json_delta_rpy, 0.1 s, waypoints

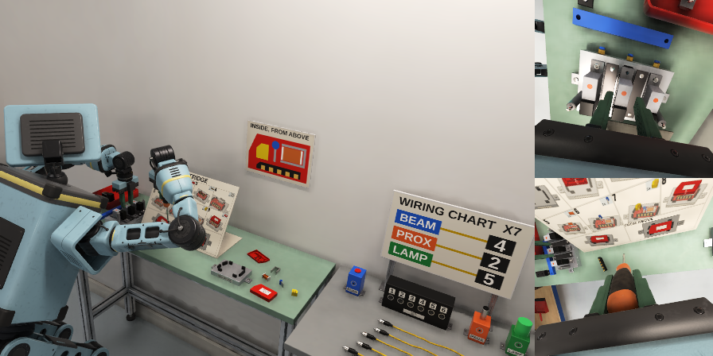R 380 -294 250, 26 21 -94, 6 -98 -20, 29. L 481 43 81, 0 1 -100, 100 1 0, 34. Base. Camera -694 -1318 979, 81 44 -40, 50 -86 6

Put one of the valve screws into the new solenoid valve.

{"right": {"position": {"x": -0.5, "y": 0.4, "z": -0.2}, "rotation": {"roll": -0.3, "pitch": 0.2, "yaw": 0.4}, "grip": 0.00}, "left": {"position": {"x": 12.5, "y": 30.0, "z": 23.0}, "rotation": {"roll": -0.2, "pitch": 0.0, "yaw": -0.4}}, "base": {"forward": 0.0, "left": -0.4, "turn_left": 0.0}}
